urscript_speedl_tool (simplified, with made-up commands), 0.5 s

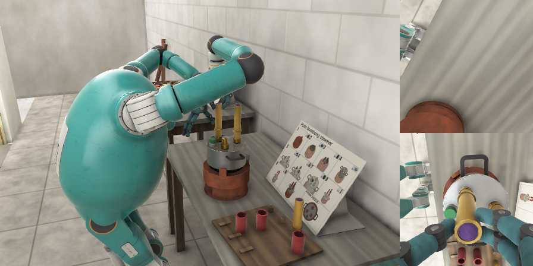R 65 404 1320, 1 100 -1, 96 -1 29, 19, tips 0 -18 145, 12 17 147, -12 18 146. L -11 579 1503, 0 100 2, 67 -1 74, 126, tips 0 95 132, 12 -93 134, -12 -93 134. Base. Camera 769, -1 37 93, 100 2 0

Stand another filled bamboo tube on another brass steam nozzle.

right: speedl(in_tool([0.000, 0.000, 0.003, 0.00, 0.00, 0.00]), a=5)
right: rq_move(200)
right: set_thumb([0.000, -0.029, 0.007])
right: set_index([0.000, 0.027, 0.006])
right: set_middle([0.000, 0.025, 0.006])
left: speedl(in_tool([0.000, 0.000, 0.000, 0.00, 0.00, 0.00]), a=5)
left: rq_move(0)
left: set_thumb([0.000, 0.000, 0.000])
left: set_index([0.000, 0.000, 0.000])
left: set_middle([0.000, 0.000, 0.000])
set_base([0.000, 0.000, 0.000])
